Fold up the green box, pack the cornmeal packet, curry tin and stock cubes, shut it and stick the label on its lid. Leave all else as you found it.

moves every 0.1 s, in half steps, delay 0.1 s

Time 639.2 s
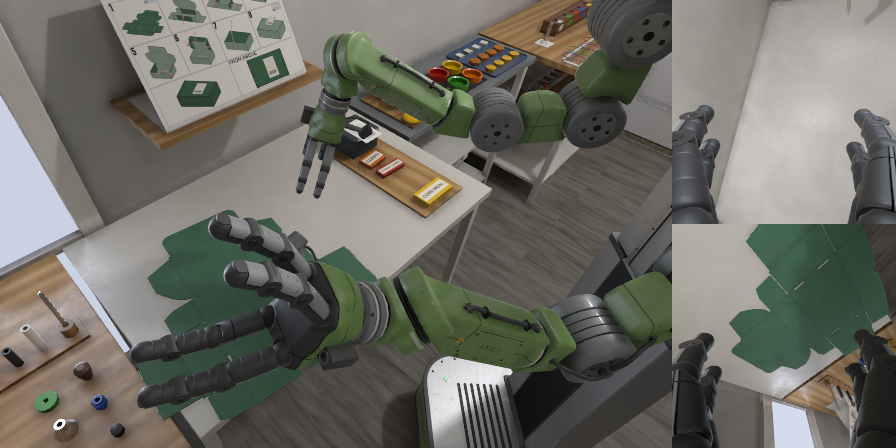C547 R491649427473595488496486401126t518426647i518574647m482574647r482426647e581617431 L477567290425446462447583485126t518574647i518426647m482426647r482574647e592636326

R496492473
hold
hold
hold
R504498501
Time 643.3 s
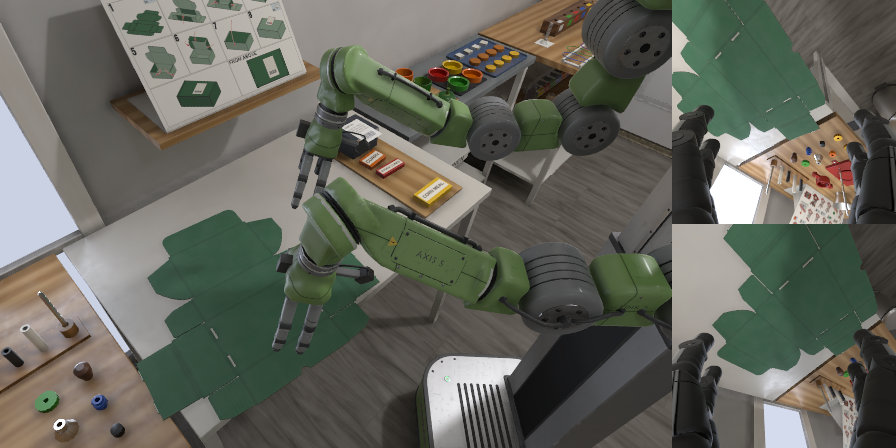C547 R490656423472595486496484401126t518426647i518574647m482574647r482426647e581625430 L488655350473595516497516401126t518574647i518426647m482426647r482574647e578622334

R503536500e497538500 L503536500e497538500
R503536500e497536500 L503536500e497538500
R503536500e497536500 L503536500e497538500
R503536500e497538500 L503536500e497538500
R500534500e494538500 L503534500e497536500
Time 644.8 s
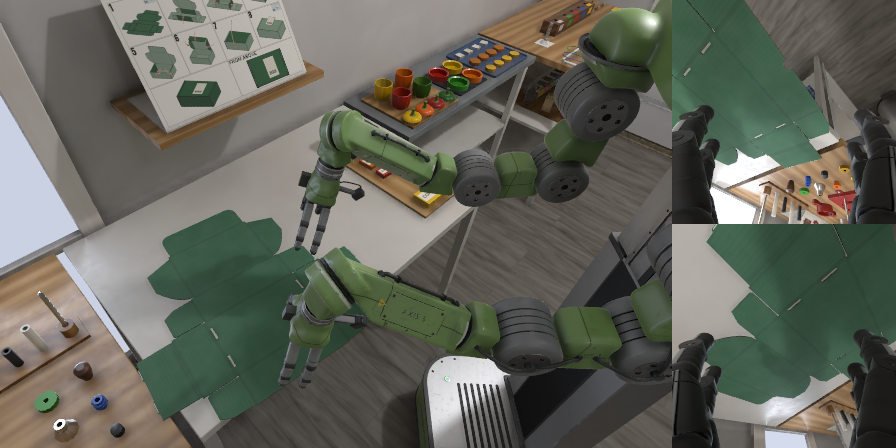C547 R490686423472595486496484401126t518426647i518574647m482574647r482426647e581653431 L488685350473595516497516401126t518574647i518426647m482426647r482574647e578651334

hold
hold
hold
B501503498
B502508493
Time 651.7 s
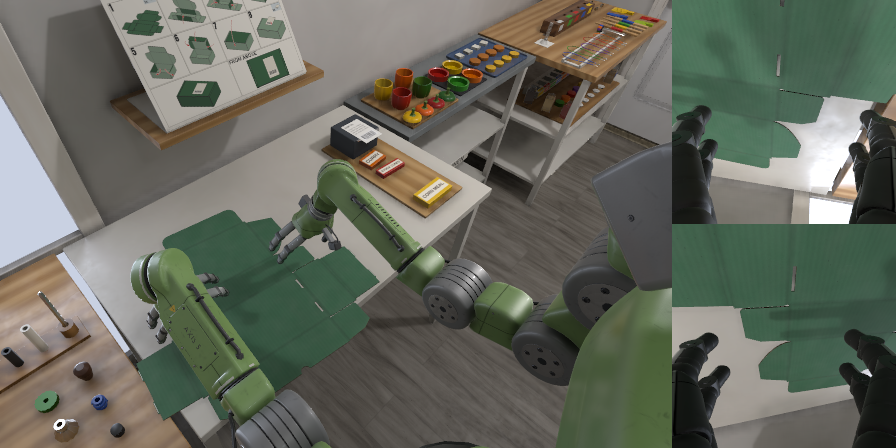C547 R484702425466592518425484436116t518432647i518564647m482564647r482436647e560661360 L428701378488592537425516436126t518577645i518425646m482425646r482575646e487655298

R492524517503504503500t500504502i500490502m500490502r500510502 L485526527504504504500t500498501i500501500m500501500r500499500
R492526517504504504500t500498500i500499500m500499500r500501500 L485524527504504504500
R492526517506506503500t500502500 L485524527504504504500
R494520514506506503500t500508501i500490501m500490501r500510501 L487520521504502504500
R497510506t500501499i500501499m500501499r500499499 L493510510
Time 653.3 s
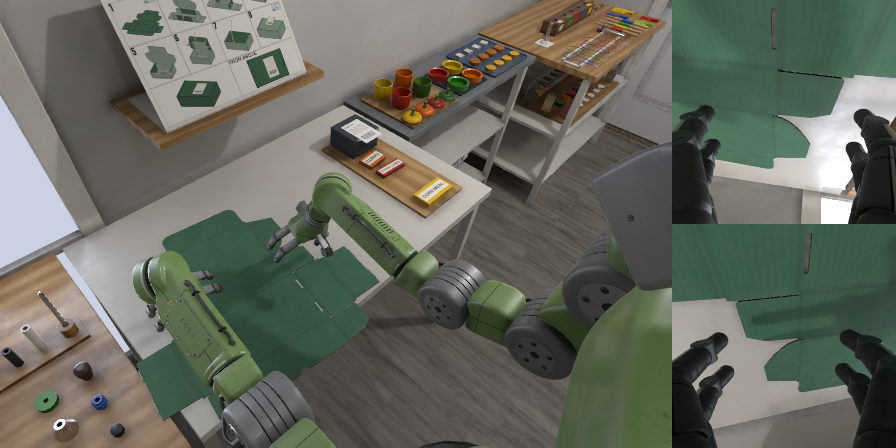C547 R481710430464590524421485440105t518440647i518561646m482561646r482439646e559663361 L423709387486590541422515440126t518574647i518427647m482427647r482573647e483654303

R501516499 L501514499
R501534499 L501534499
R501538499 L501540499
R501534499 L501534499
R501528499 L503526497
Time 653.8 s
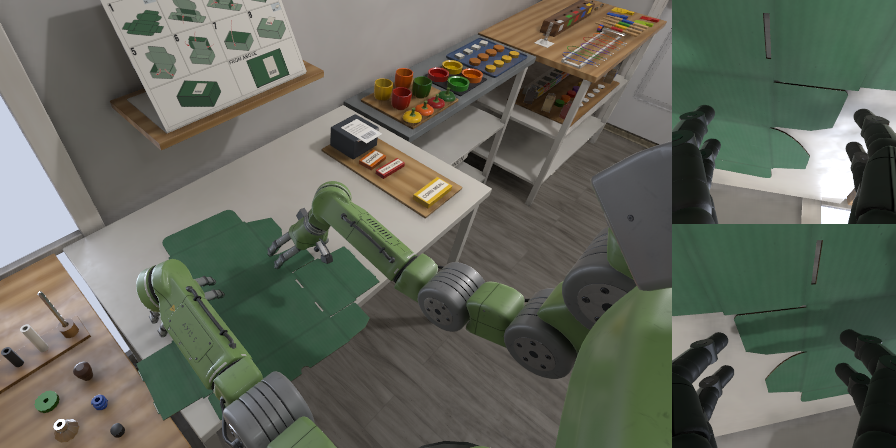C547 R481718430464590524421485440105t518440647i518561646m482561646r482439646e559665361 L423717387486590541422515440126t518574647i518427647m482427647r482573647e483655303

R501522499 L503522497
R503516497 L501518496
R501516499
hold
hold
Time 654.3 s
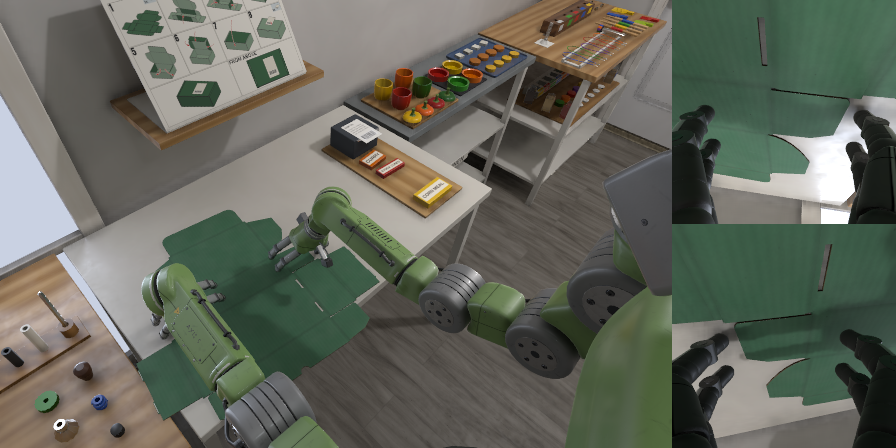C547 R481719430465590525421486440104t518440646i518561646m482561646r482439646e558665361 L423719387485590540422514440126t517574647i518427647m482427647r482573647e483655304

R499512493 L507510496501502496500t502500500
R498508487t501499500 L514506494t502501500
R500504483t502500501 L517502494
R501502482 L518498493
R503500486t502503501 Lt502497501
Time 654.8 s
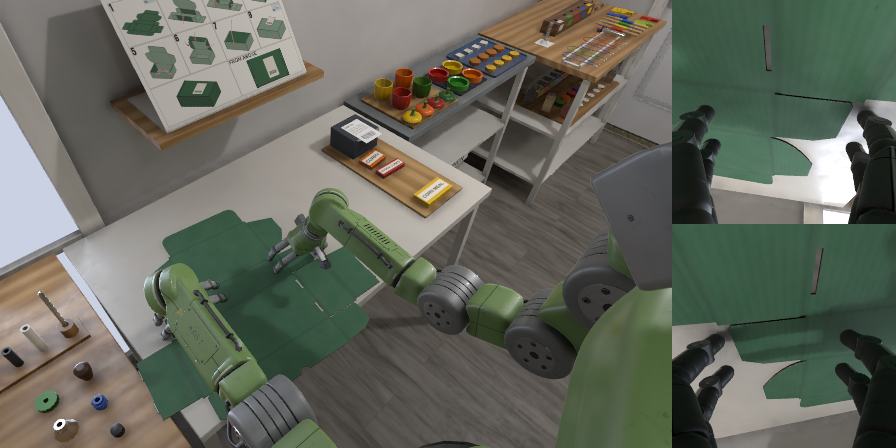C547 R480719428465590525421486440108t518436646i518561646m482561646r482439646e559666360 L425719386486590540421514440126t518576646i518427647m482427647r482573647e485657302

Rt502504501
Rt501504501 L503500497t501497501
Rt501504501 Lt501497501
B500499500
Lt501496502 B500493500
Rt500504500 B501480499
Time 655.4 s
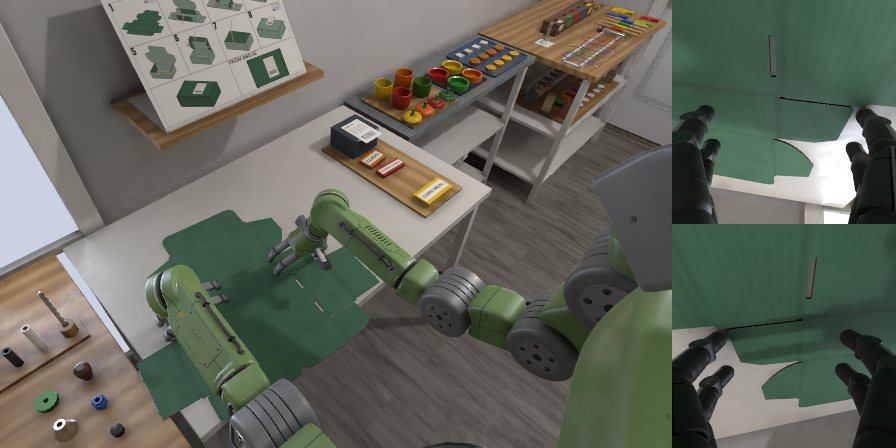C547 R480719428465590525421486440107t519438647i518561646m482561646r482439646e559666360 L426718386486590541421515440126t519575646i518427647m482427647r482573647e485657302

R504504501497500503500t500503500 Lt500495502 B501466498
B502456498
Rt500499500 Lt500493502 B502449498
Rt500497500 B502445497
Rt500495499 B502446497
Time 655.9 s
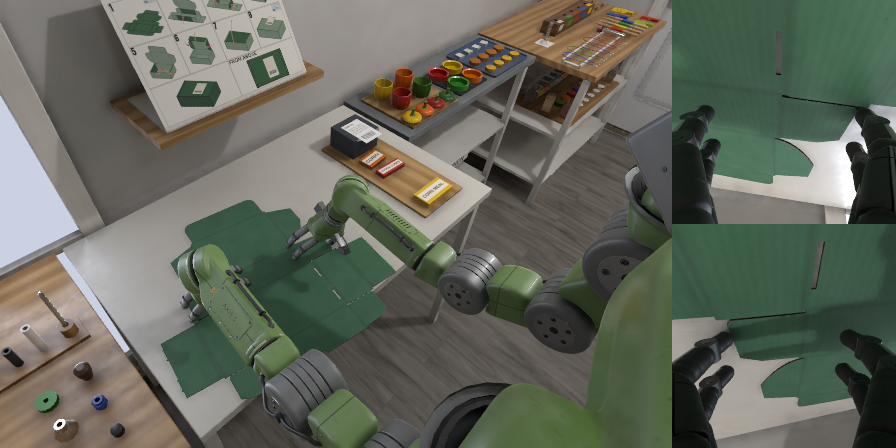C547 R494719442464590524421485440100t519445647i518561646m482561646r482439646e572666374 L439718401486590540421515441126t519574647i518427647m482427647r482573647e498657317

Rt500494499 B502452498
Rt500494499 B501461499
Rt500494499 Lt500497501 B501473499
Rt500494500 B501486499
Rt500494500 Lt500498501
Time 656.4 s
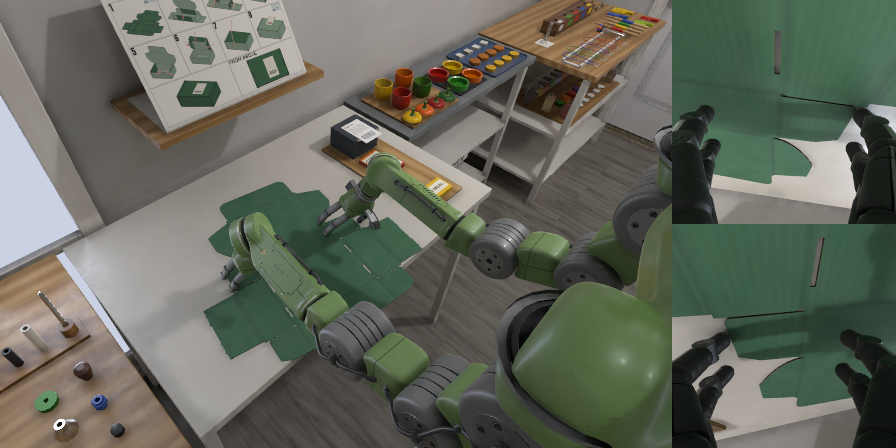C547 R512719462464590524421484441104t518441646i518561646m482561646r482439646e590666392 L457718421486590540420514441126t519573647i518427647m482427647r482573647e515657336

hold
hold
Lt500501500
Rt501501500 Lt500503500
Rt501502500 Lt500503499
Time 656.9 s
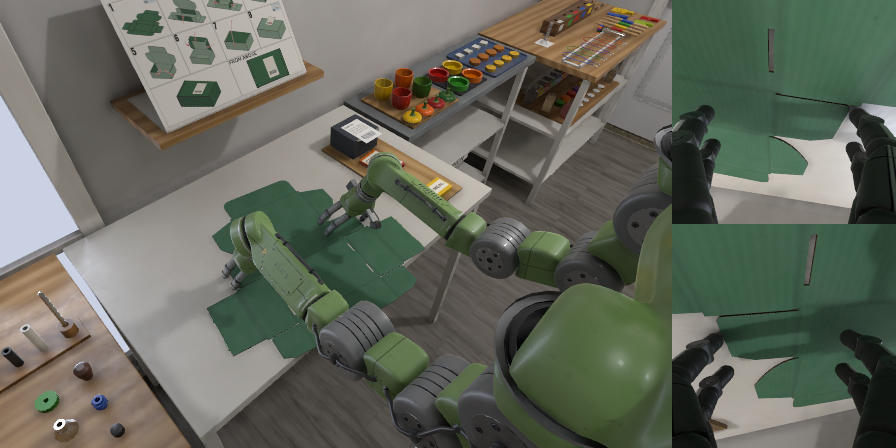C547 R512719461465590525421485441109t518436646i518561646m482561646r482439646e590666392 L457718420487590541421515441126t518570648i518427647m482427647r482573647e515657336

R501504499t501502500 Lt500503499
Rt500502500
Lt500502499
R501498499500500500500t500502501 L500500497500500500500
R507500490500502500500t501503501 L506500494500502500500t501502499
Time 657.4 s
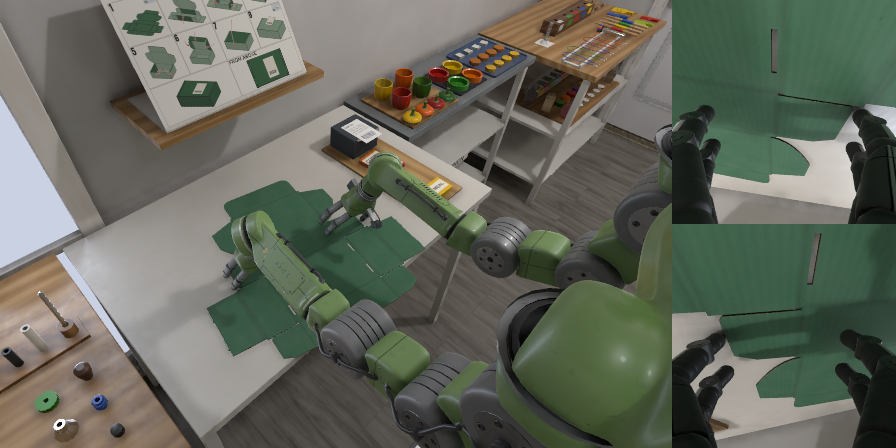C547 R512719461465590525421485441107t518437646i518561646m482561646r482439646e590666392 L457718420487590541421515441126t518573647i518427647m482427647r482573647e515657336

R517502477497504500500 L511500489500504497500
R522504466494502500500 L518500473499502496500
R521504464493494499500 L528502457496496493500
R519504463491490494500 L532502447493492493500
R518506464490488493500 L532502447493492493500t501499500
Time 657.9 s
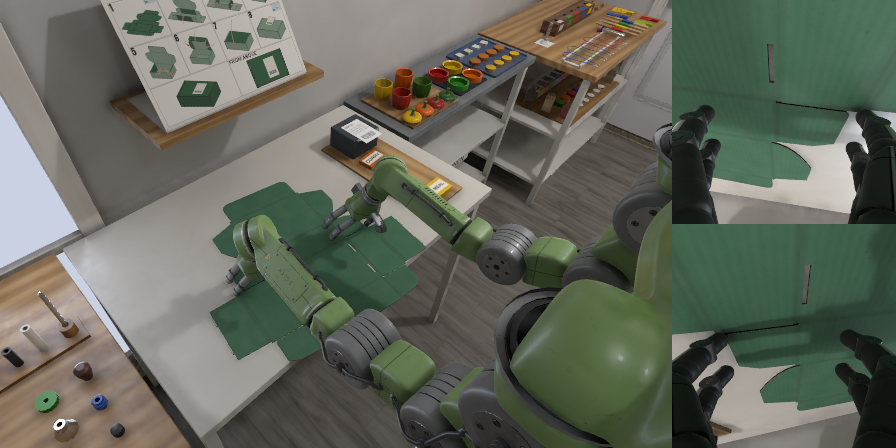C547 R516719455466592522421485440105t518440647i518561646m482561646r482439646e593668388 L461719414489592538421515440126t518576646i518427647m482427647r482573647e519661330

R515504467490488493500 L534502449493490493500
R517504466489488494500 L534502449491490492500
R515504467490488496500 L531502452491492492500t501498501
R514504472493490496500 L527502459493492493500
R511504474493492496500 L522502463494494494500
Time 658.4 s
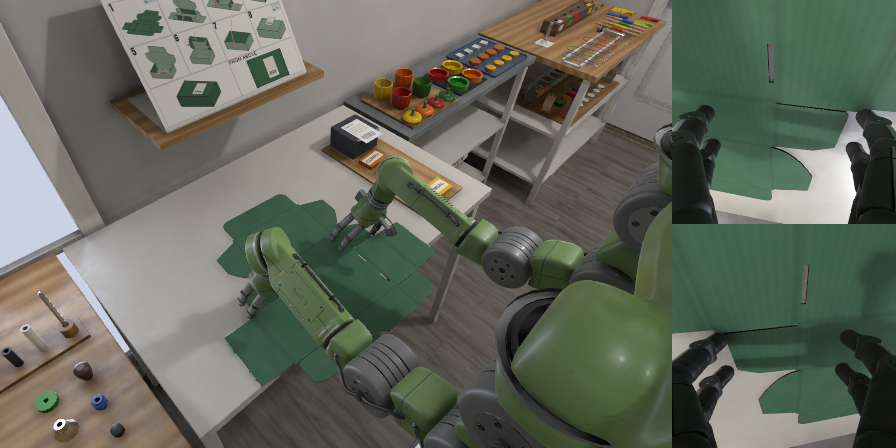C547 R520719447470595511427485433105t518439647i518561646m482561646r482439646e595667387 L470719400492595531427515433126t519575646i518427647m482427647r482573647e526665322

R510504476493492496500 L521502467497494494500
R508504483 L515502476499496496500
R504504490 L508502489
hold
hold
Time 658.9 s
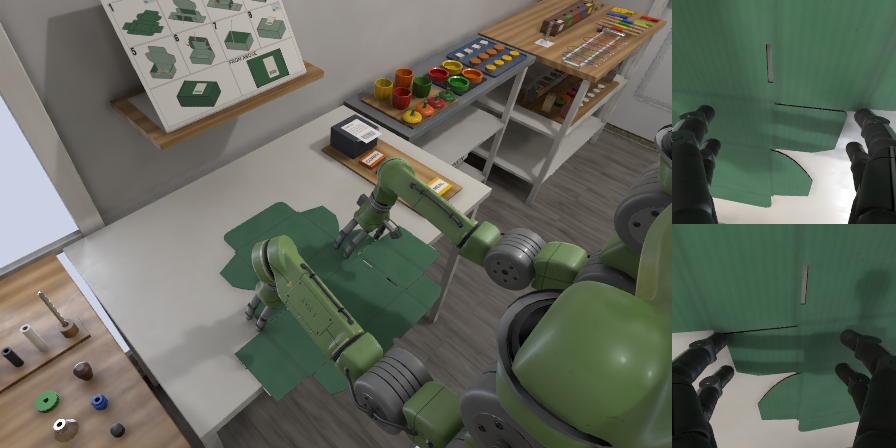C547 R522719443472596507430485430106t519439647i518561646m482561646r482439646e595667386 L474719394493596528430515431126t519574646i518427647m482427647r482573647e529666319

R503498497i500499500m500499500r500501500 L501498499499498499500t500498501
R510474496497508503500t500507500i500493500m500493500r500507500 L509476503496500499500
R518452493494520506500t500512500i500488500m500488500r500512500 L520456505492500500500
R535460470490538507500i500488500m500488500r500512500 L548468497483500500500t500501500
R552482444487554510500t500507500i500488500m500488500r500512500 L572498487476502502500
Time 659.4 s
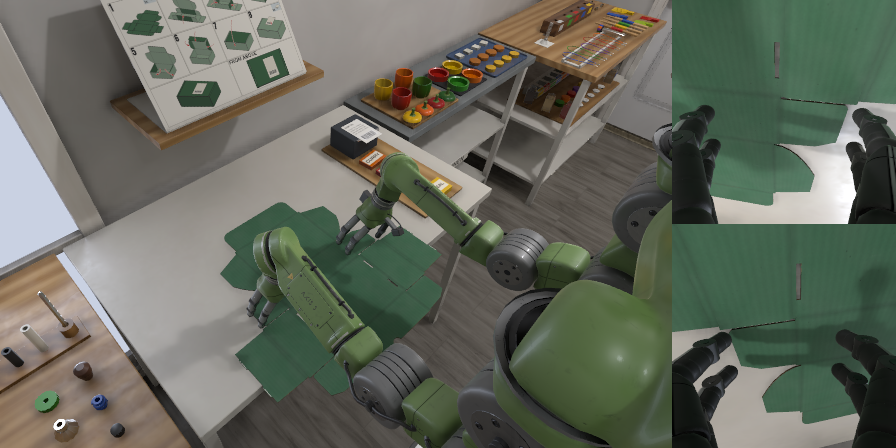C547 R524713442471595508423482438088t519448647i518552646m482552646r482448646e600666382 L476714395493597523430511430126t519573647i518427647m482427647r482573647e530663321

R560494430486560511500t500504500i500488500m500488500r500512500 L568524485476502502500
R562498426485562513500t500505500i500488500m500488500r500512500 L551542488483502500500
R556502423485562516500t500506500i500488500m500488500r500512500 L530542493492500500500
R553502418486562517500t500508500i500495500m500495500r500505500 L511534494497500500500
R549500410486560520500t500509500i500495500m500495500r500505500 L503526494
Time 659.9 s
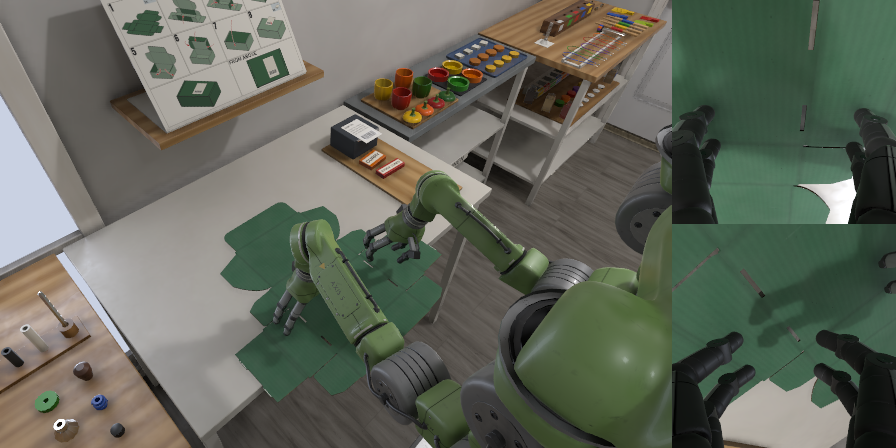C547 R540712423465593514406465492062t519457647i518535646m482535646r482465647e621669362 L490722392492599507429500429126t519574647i518427647m482427647r482573647e535664321

R544498406486556526500t500503500i500499500m500499500r500501500e601500426 L503526494e500504497
R540498402487554527500t500506499i500488498m500488498r500512498 L503528494t499500500
R536500401489552528500t500502500i500498500m500498500r500501500
R530506406489548528500t500505500 Lt500499500
R526518414492544526500t500506499i500495499m500495499r500505499e566484501 Le504520493
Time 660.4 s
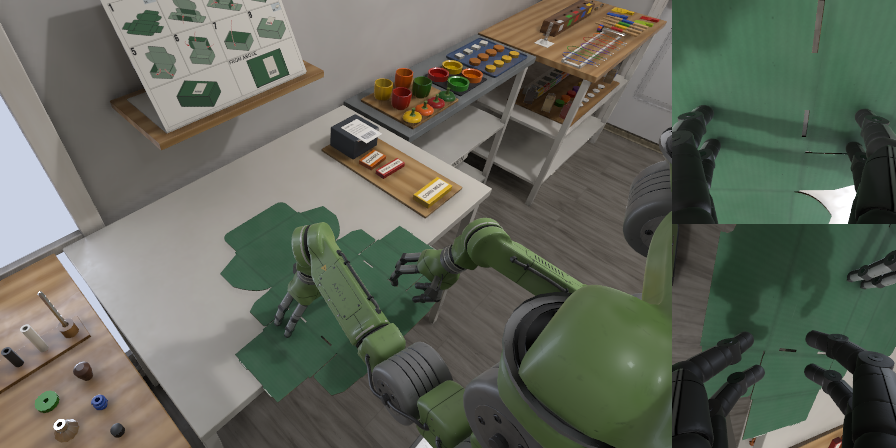C547 R551711397453584526427446543047t519465646i518528646m482528646r482471646e652665348 L490722392492599508429500429126t518575647i518426646m482427647r482573647e534664322

R511544432496528521500t500503500i500502500m500502500r500498500 Lt500498500
R495564453503514517500 Li500501501
R480560480504506510500m500505501
R469540506503502506500
R463512523501500501500 Lt500497501i500501501
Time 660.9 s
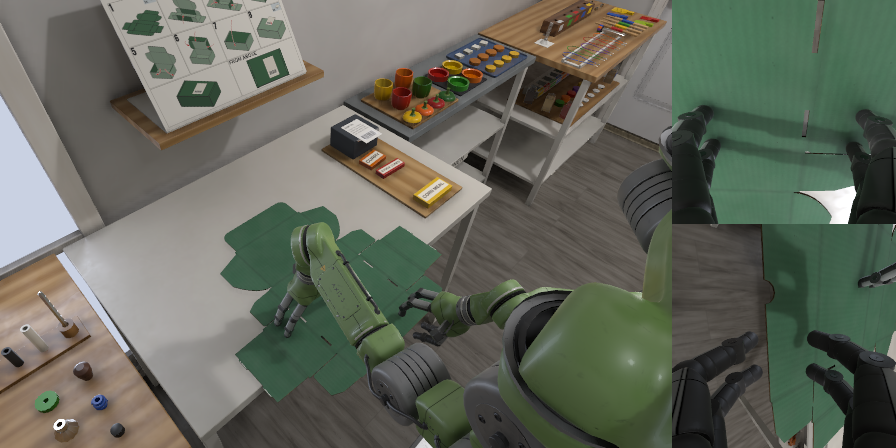C547 R552722384446577534445437555046t519469646i518530646m482530646r482469646e661667357 L490722392493599508429500429126t518575646i518426646m482427647r482573647e534665322

R463484531
R469454531494500494500 Lt500497502
R472434529487500487500
R461432534479500479500t500505500
R448444544471500472500t500507500 Lt500496502i500502501
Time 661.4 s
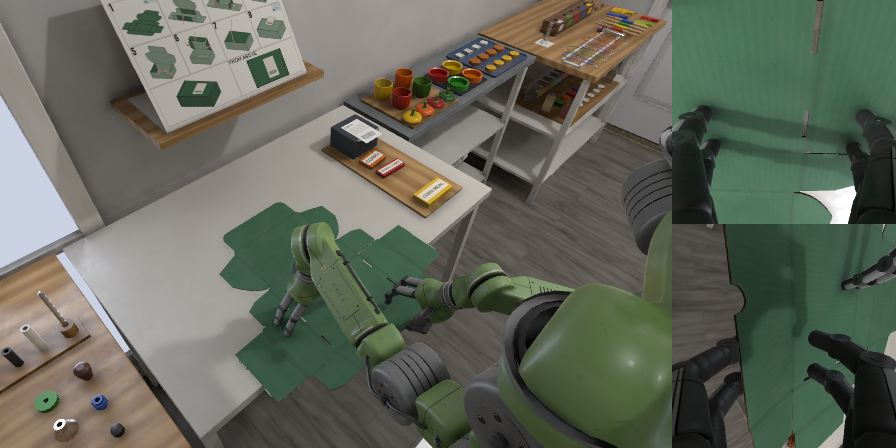C547 R544716391449580532443441557052t519463647i518531646m482531647r482468646e650670354 L490722392492599508430500429126t518575646i518425646m482427647r482573647e534665322

R444462551470500471500t500507499i500491499m500490498r500513498
R447478551471500472500t500514497i500478494m500477494r500527493
R452494546477500478500t500520494i500471489m500470489r500536488 Li500503502
R458502540481502482500t500510497i500485495m500485495r500523493
R464508537484500485500t500494502i500517505m500517505r500493502 L504528493i500504502
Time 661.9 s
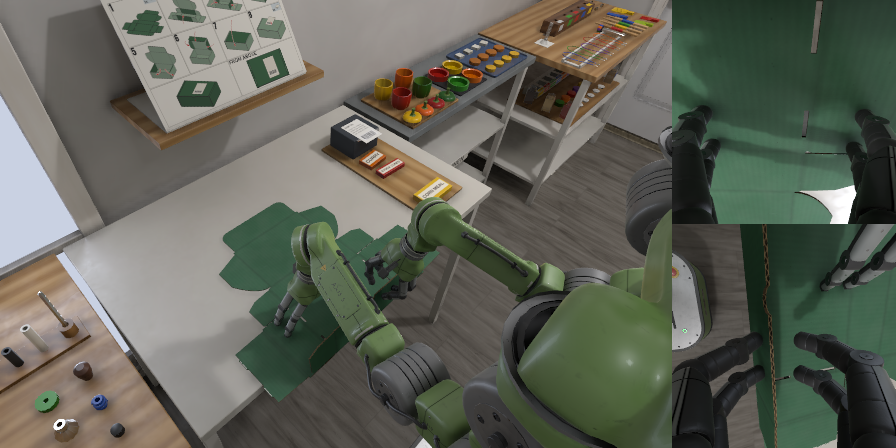C547 R532709403473596508432475568011t519481643i518508639m482508640r482482643e613665365 L490722392492599507430500429126t519575647i518424646m482427647r482573647e534665322

R468512533487500487500t500487504i500528508m500527507r500483504 Lt500496501
R480508520493500493500i500522506m500523505r500482504 Li500505501
R493506504i500509501m500509501r500487502 Lt500495502
hold
Rr500498500 Li500506502
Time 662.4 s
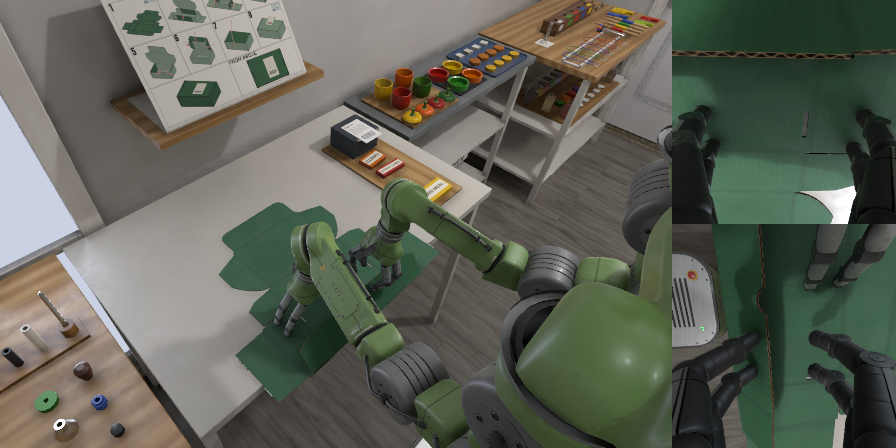C547 R527711408480598500430486570047t519469646i518532646m482532646r482462647e605663371 L490722392492599507430500429126t519575646i518424646m482427647r482573647e534665322

R500500500500500500500r500501500 L500500500500500500500
Rr500504500 Lt500494502
Rr500506499 Li500506502
Rr500507499 Li500504502
Rr500508499 Lt500498501
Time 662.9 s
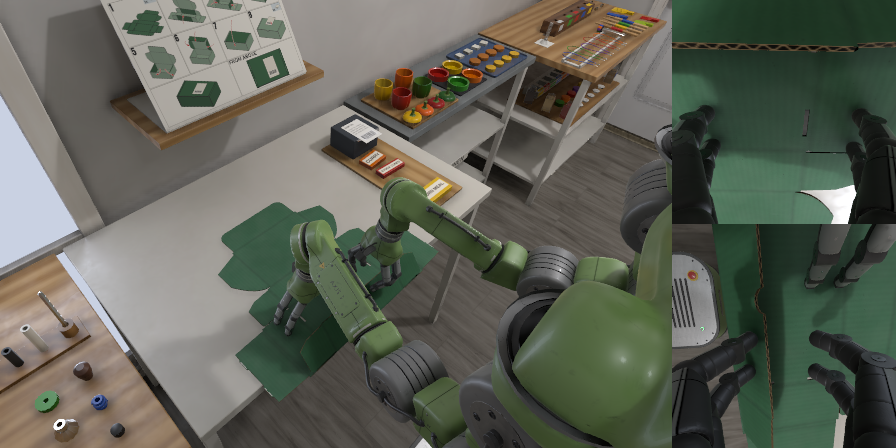C547 R527711408481598499430487570047t519468646i518532646m482532646r482463647e605663371 L490722392493599507430500429126t519572647i518427647m482427647r482573647e534664322

Rr500508499
Rr500508499 L500504497t500499500i500503501
R499502499r500508499 L501512496
R499504499 L504526490500502500500i500502501
Rr500508499 L506532489500504500500t500499500
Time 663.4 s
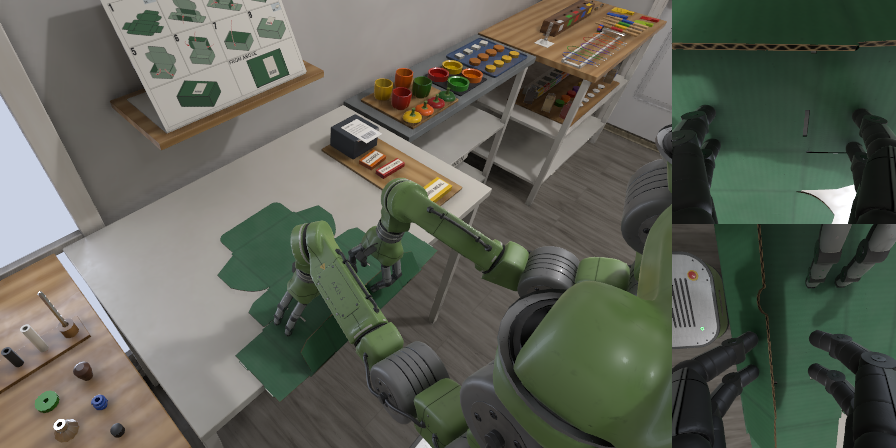C547 R527711408481598500430486570047t519469646i518532646m482532646r482466646e605663370 L490722392492599508430500429126t519573647i518427647m482427647r482573647e534665321

R499504499 L506534489i500502501
Lt500499501
Rr500507500 Lt500499501
Lt500500501
hold
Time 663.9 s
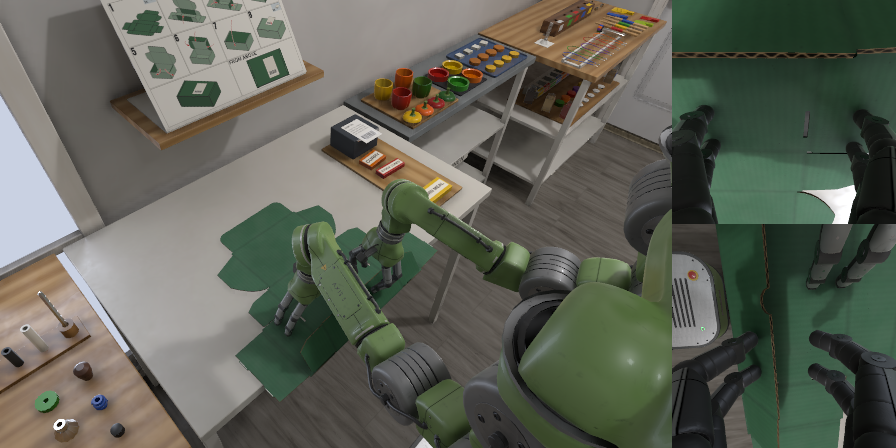C547 R527711408481598500430486570047t519469646i518532646m482532646r482469646e605663370 L490722392492599508430500429126t518573647i518426647m482427647r482573647e534665322

hold
R521478501500494503500t500499500i500501500m500501500r500504499 L504532490
R548454505496488504500t500498500i500502500r500503499 L504530490t501500500
R558444524489478503500r500502499
R560446542480470503500r500501500e502478527
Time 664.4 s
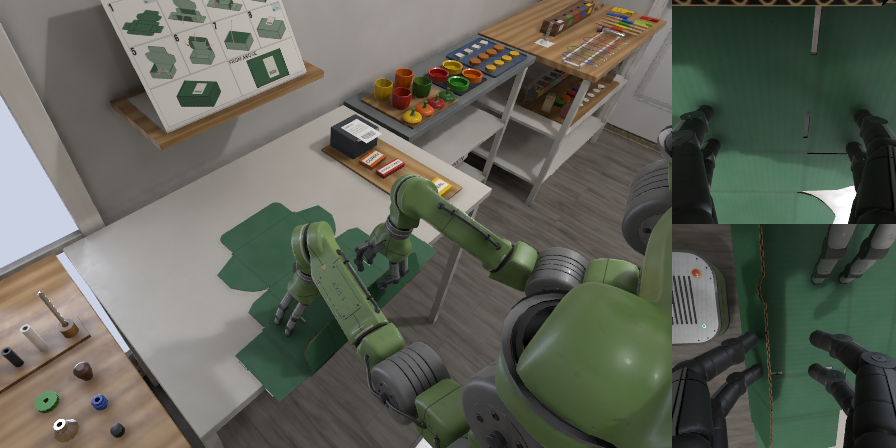C547 R534705408479598496426487566049t519467646i518533646m482533646r482470646e610660370 L490722392492599508430500429126t518574647i518426647m482427647r482573647e534665322

R565460550479466510500r500499500e504486530 Li500502501
R574480547480468520500r500498500e520496520
R585508533485474535500r500496500e544512493
R592530520489478548500 L504528490
R598540515491482555500
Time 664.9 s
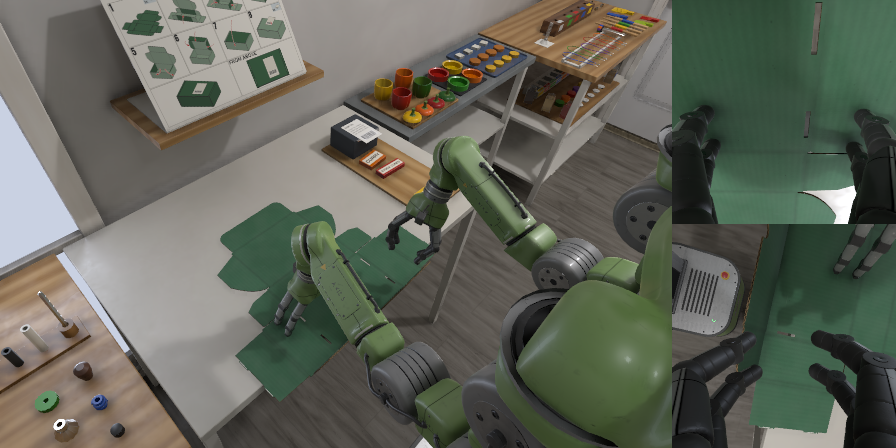C547 R554700419462589473414478546051t519467646i518533646m482533646r482468646e618662370 L490722392492599508429500429126t518574647i518426647m482427647r482573647e534665322

R595544512492484557500
R581546504489488551500 Lt501499500
R565548494483492540500
R539548474479496521500
R515550456475498506500
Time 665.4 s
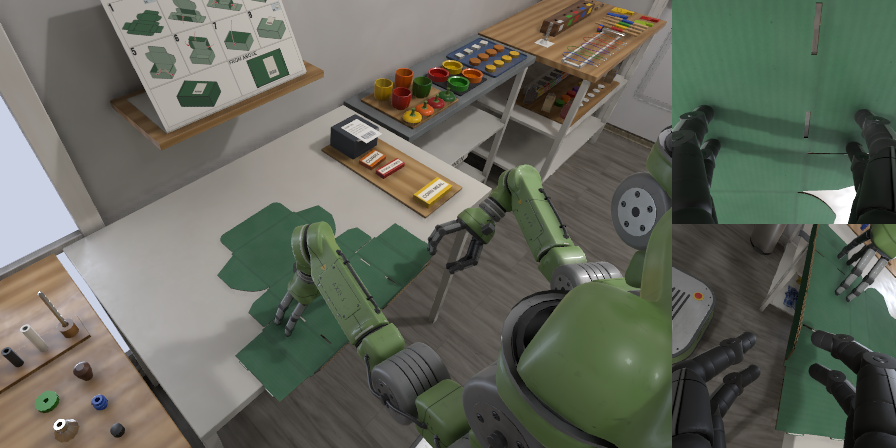C547 R575711419431559458428446543051t519467646i518533646m482533646r482467646e623666369 L490722392492599508429500429126t518574646i518426647m482427647r482573647e534665321

R494548446470500493500 Lt501499501
R481540451470502488500
R467520476479504487500
R456500507489504489500
R448482530497504492500
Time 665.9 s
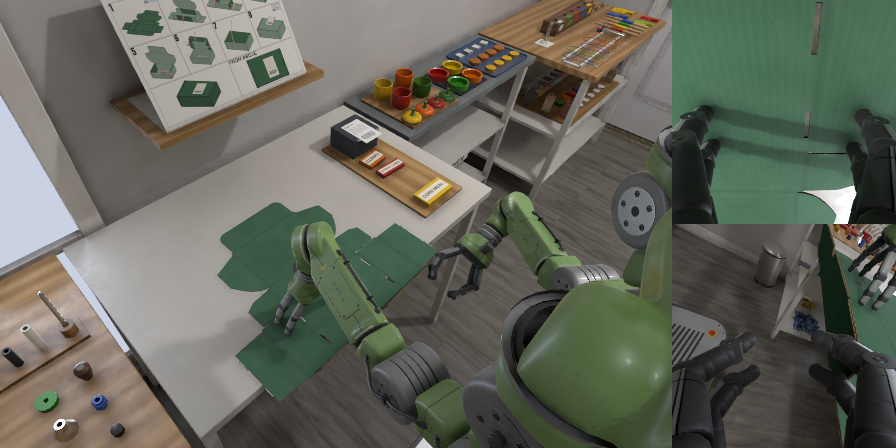C547 R571720409433552447426461555051t519467646i518533646m482533646r482467646e622668370 L490722392492599508429500429126t518574647i518426647m482427647r482573647e534665322

R441472537503508494500
R432472520503516489500
R426478492500524483500i500502501 Lt501498501i500502500
R433484460493522476500
R446486444486516475500
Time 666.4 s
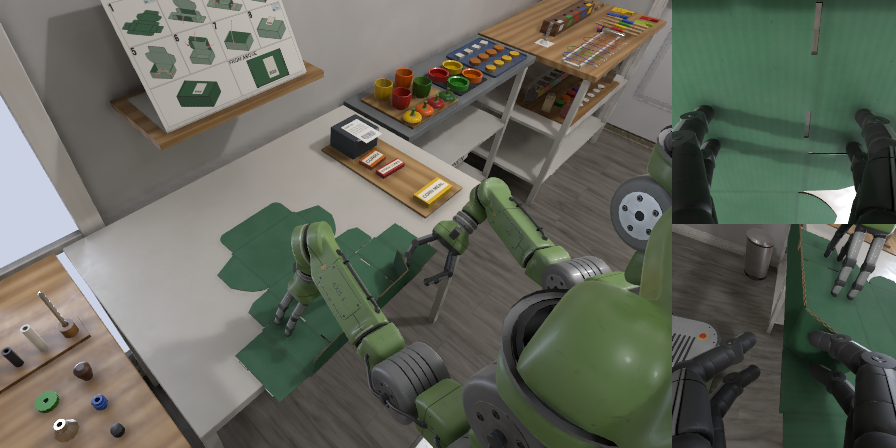C547 R554715413434559455430471565047t519467646i518530646m482533646r482467646e620667368 L490722392492599508429500429126t519575646i518426646m482427647r482573647e534665322

R467492459489508483500i500504501
hold
Li500502502
R501502499
Ri500499500
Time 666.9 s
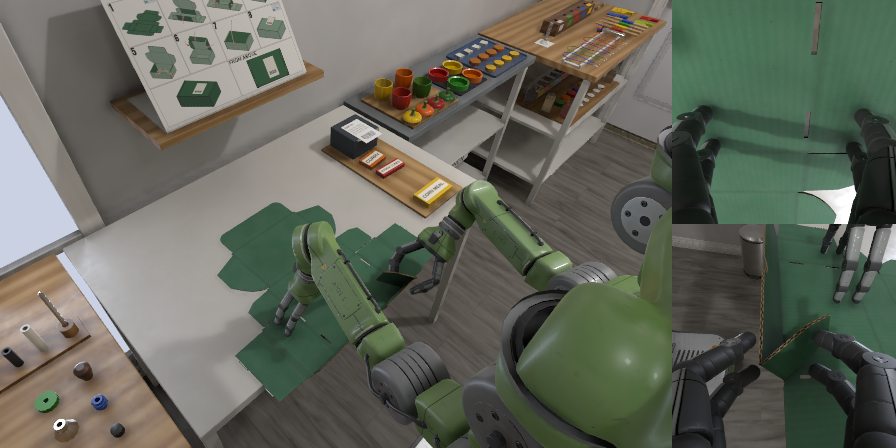C547 R549713407438563454431483570053t519467646i518535647m482533646r482467646e620666366 L490722392492599507429500429126t519574647i518426646m482427647r482573647e534665322

hold
Lt500498500
R497500497t500504500m500496500r500504500
R494500494500500497500
R491498492t500505500m500495500r500504500
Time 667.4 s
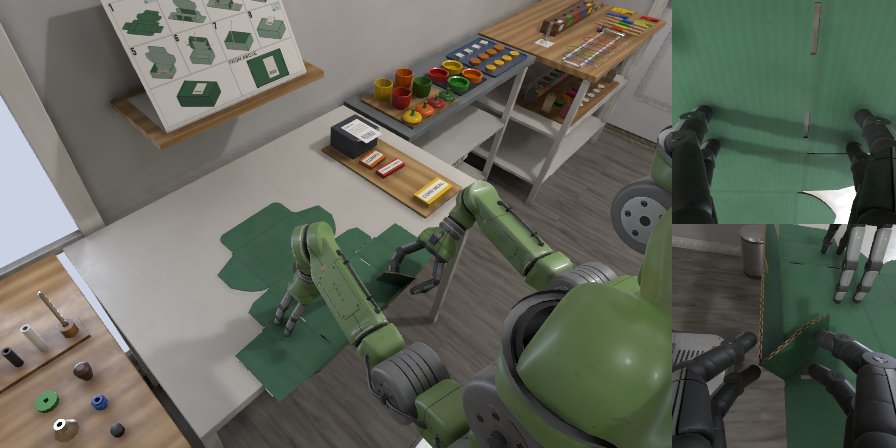C547 R549713406438563454431483570050t519470646i518535647m482530646r482470646e620666366 L490722392492599508429500429126t518574646i518425647m482427647r482573647e534665322

R490498490497500497500t500505500m500495500r500504500 Li500503501
R490498490t500505500m500496500r500504500
R491498492497500497500t500505500m500496500r500504500 Lt501498502
R491498492t500499500m500496500r500504500
R489498492499500499500m500496500r500504500
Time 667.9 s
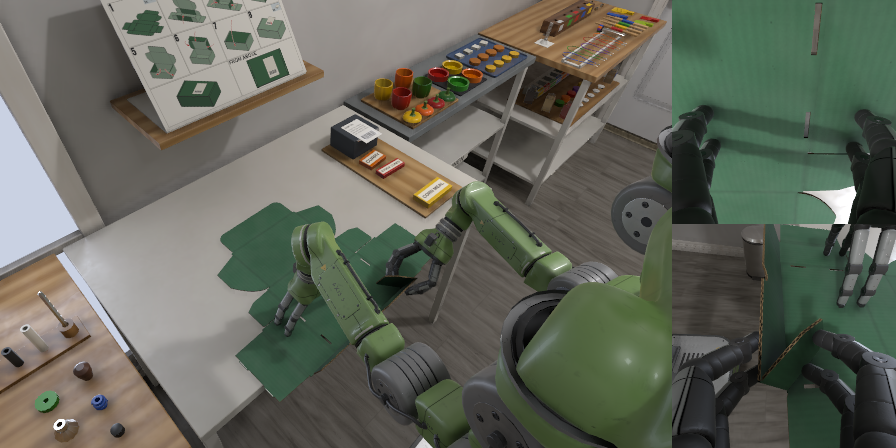C547 R547713404439564453430486570044t519475647i518535647m482525646r482475646e620666365 L490722392492599508429500429126t518574646i518426646m482427647r482573647e534665322

R490498490497500497500m500496500r500504500 Lt501497501
R490498490m500496500r500504500
R490500490499500499500m500501500r500504500
R491500492497500497500m500501500r500504500
R494498492r500504500
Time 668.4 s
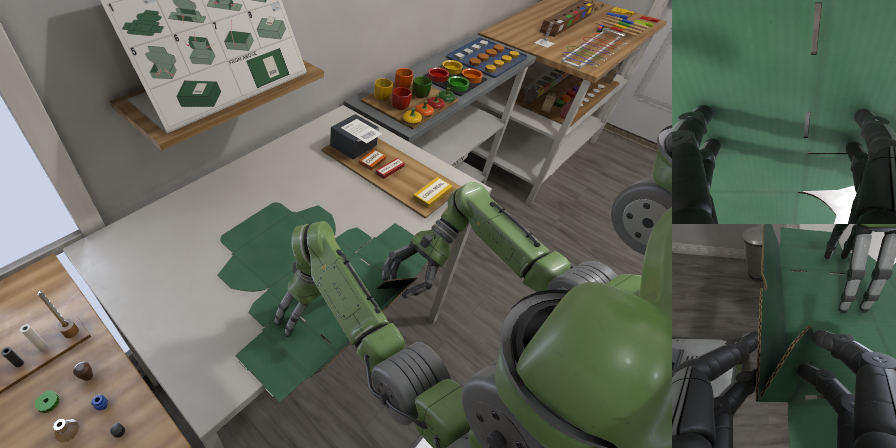C547 R545712401441564451430489571046t519472647i518535647m482522646r482481646e620665366 L490722392492599508429500429126t518574646i518426646m482427647r482573647e534665322

R494498494r500504500 Li500504502
Rr500504500
Rt500502499i500496499m500497499r500503499
Rt500512496i500481495m500483494r500516493
Rt500521493i500468490m500471488r500528486 Lt501497502
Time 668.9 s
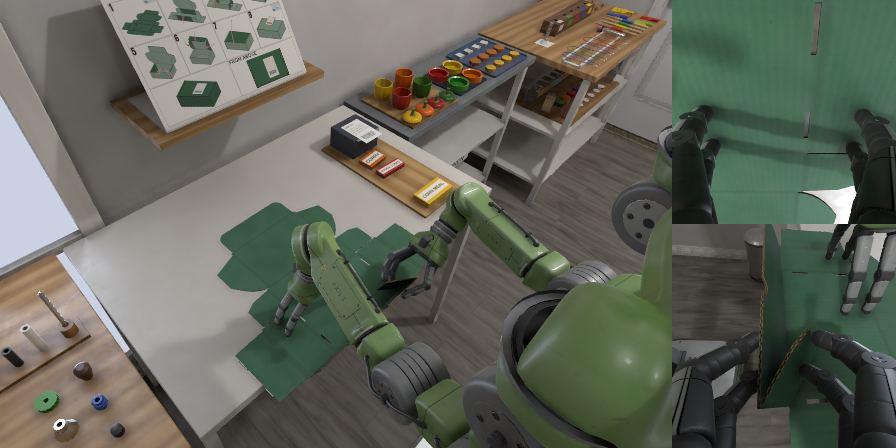C547 R544712401441564451430489571043t519474646i518532647m482522646r482484646e620665365 L490722392492599508429500429126t518574646i518426647m482427647r482573647e534665322

Rt500523491i500467487m500468484r500531482
Rt500513495i500480492m500478489r500525486
Rt500513495i500486494m500473486r500528484 Lt501497501
hold
hold
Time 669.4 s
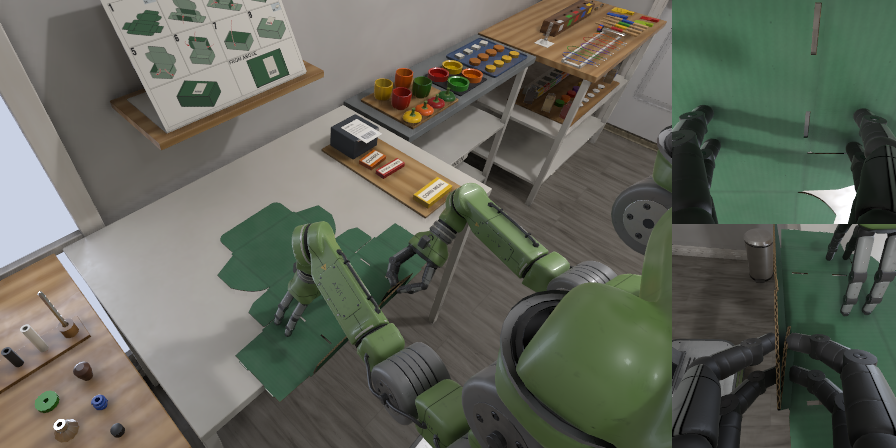C547 R544712401441564451430489571005t519489642i518510641m482510643r482493644e620665365 L490722392492599508429500429126t519574647i518425647m482427647r482573647e534665322

R500500500t500508497i500490497m500478490r500523488
Rt500505498i500494498m500481491r500519490 Lt501498501
Li500505501
Ri500493497r500520489 Lt501498500
hold
R497502500 Li500505502
R497504500
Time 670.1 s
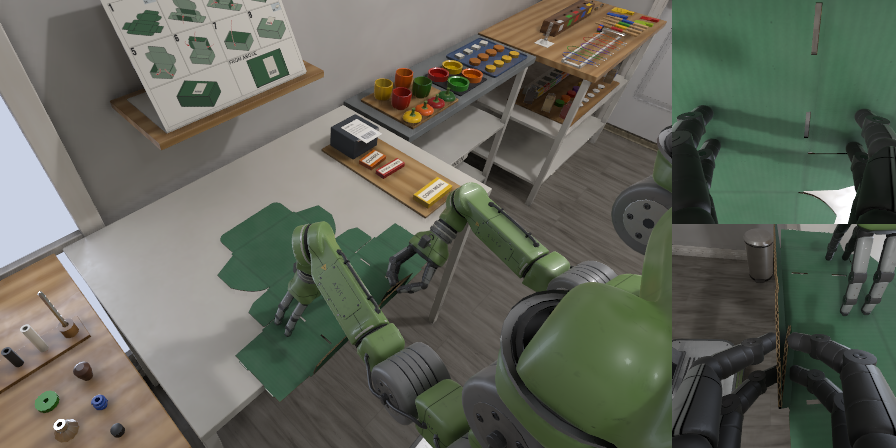C547 R544712401441564451430489571006t519489643i518511642m482511644r482493644e620665365 L490722392492599508429500429126t519575646i518425646m482427647r482573647e534665322

Rt500508497i500490496m500478489r500523487 Li500505503
Rt500511495i500487494m500475486r500526484
Rt500513494i500484492m500472484r500529482
Rt500511495i500486494m500476487r500525485 Lt500496502i500505502m500502500r500498500
R496502504500498500500t500504498i500494498m500489496r500511495 Lt500491501i500508500m500507500r500493500
R493500510500496500500t500499500i500501500m500501500r500499500 Lt500487501i500513500m500512500r500488500
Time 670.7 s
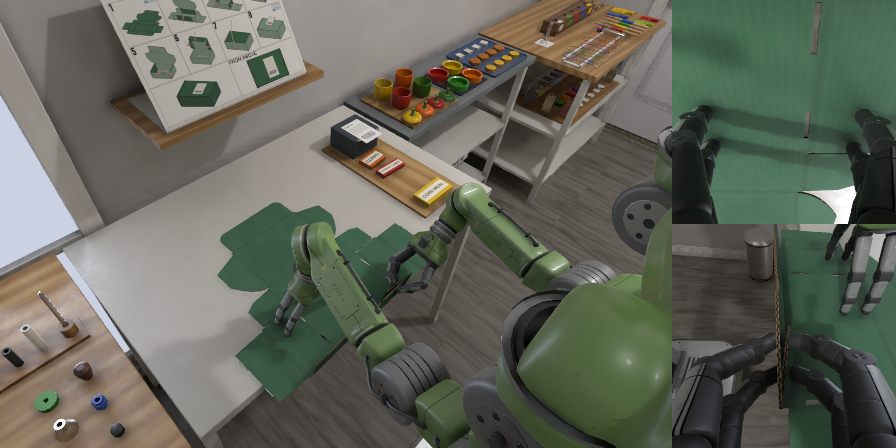C547 R544712401441564451430489571005t519489643i518511642m482510643r482493644e620665366 L490722392492599508429500429126t518574646i518425646m482428647r482572647e534665322

R492498514499496499500t500498500i500501500 Lt500486501i500512501m500511500r500489500
R490498516499494499500t500498500i500501500m500503500r500500499 Lt501485502i500518503m500511500r500489500
R489492514497492494500t500498500i500501500m500503500r500501499 Lt501484503i500520504m500513501r500488500
R489484514493490490500t500495501i500504500m500506501r500499499 L501522493501500499500t501484503i500520504m500514501r500488500
R483472514497486486500t500487502i500515502m500513502r500486499 L487494487506498497500t501484502i500520503m500513500r500488500
